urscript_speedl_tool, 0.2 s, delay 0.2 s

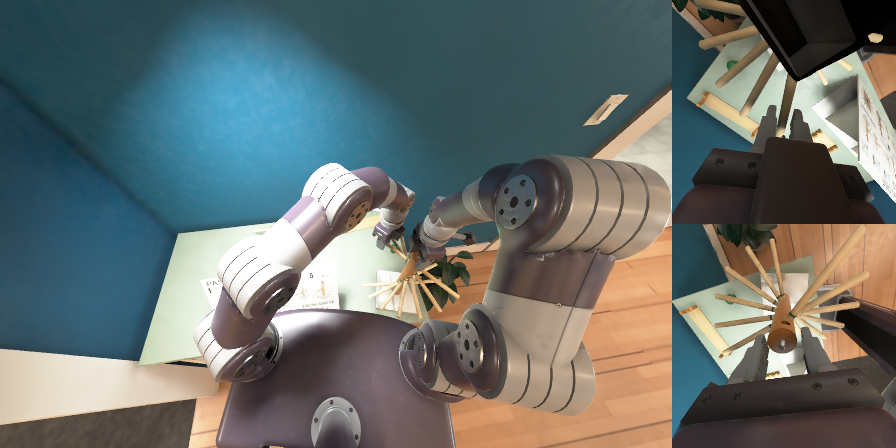R 242 604 296, 0 100 1, 6 1 -100, 47. L 159 656 379, 0 100 -1, -69 -1 -72, 23. Base. Camera 933, 0 82 57, 100 0 0

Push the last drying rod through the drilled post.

speedl(in_tool([0.002, 0.002, 0.000, 0.00, -0.01, -0.09]), a=5) # right
rq_move(128) # right
speedl(in_tool([-0.109, 0.046, -0.103, 0.00, 0.00, -0.09]), a=5) # left
rq_move(194) # left
set_base([0.000, 0.000, 0.00])
